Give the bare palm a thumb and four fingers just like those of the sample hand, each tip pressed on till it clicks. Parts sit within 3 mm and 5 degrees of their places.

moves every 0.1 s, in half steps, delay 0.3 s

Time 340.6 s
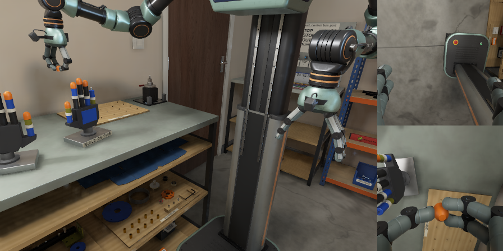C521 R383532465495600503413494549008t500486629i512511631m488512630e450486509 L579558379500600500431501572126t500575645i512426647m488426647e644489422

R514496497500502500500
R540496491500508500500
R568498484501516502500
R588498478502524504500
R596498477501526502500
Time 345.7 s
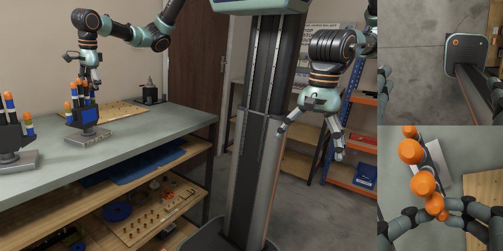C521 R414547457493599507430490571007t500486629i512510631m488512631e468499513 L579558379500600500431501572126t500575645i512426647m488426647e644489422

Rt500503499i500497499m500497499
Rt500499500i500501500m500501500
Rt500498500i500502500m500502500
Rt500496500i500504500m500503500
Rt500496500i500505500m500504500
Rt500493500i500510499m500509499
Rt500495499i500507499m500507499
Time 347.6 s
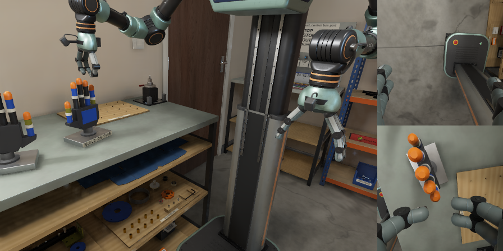C521 R411534460493599507430490571026t500478630i512521630m488521631e459488521 L579558379500600500431500572126t500575645i512426647m488426647e644489422

R449528581
R447528582
R449528581
R454526573
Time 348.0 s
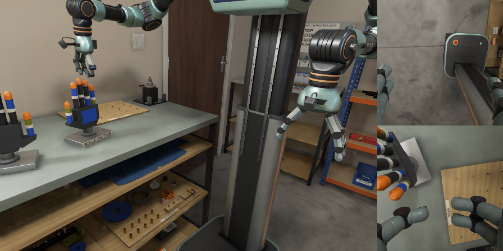C521 R402538475493599508430490571026t500478630i512521630m488521631e456472533 L579558379500600500431500572126t500575645i512426647m488426647e644489422

R459524565
R468518552
R477512538
R488506521
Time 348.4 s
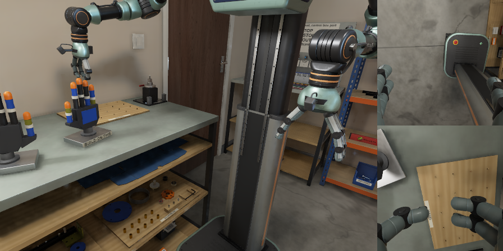C521 R391545492493600507430490571026t500478630i512521630m488521631e454465536 L579558379500600500431500572126t500575645i512426647m488426647e645489422

hold
R502498499
hold
hold
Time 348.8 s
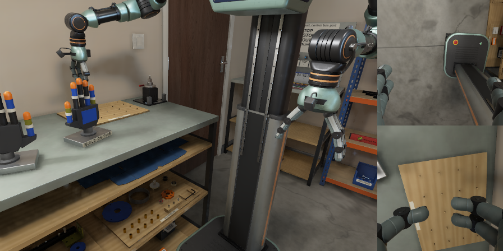C521 R387547499493600507430490571026t500478630i512521630m488521631e454465536 L579558379500600500431501572126t500575645i512426647m488426647e644489422

hold
hold
hold
hold
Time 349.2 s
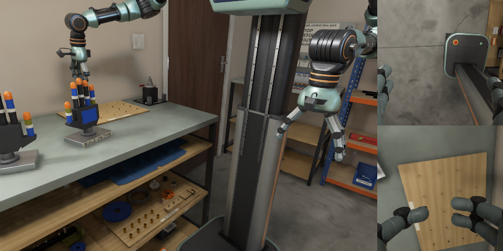C521 R387547499493599507430490571026t500478630i512521630m488521631e454466536 L579558379500600500431501572126t500575645i512426647m488426647e644489422

hold
hold
hold
hold
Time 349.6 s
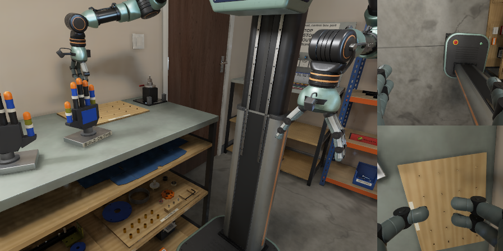C521 R387547499493599507430490571026t500478630i512521630m488521631e454466536 L579558379500600500431501572126t500575645i512426647m488426647e644489422

hold
hold
hold
hold
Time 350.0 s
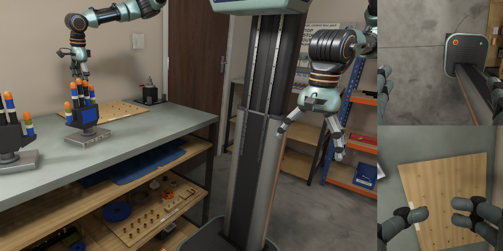C521 R387547499493599507430490571026t500478630i512521630m488521631e454466536 L579558379500600500431501572126t500575645i512426647m488426647e644489422

done
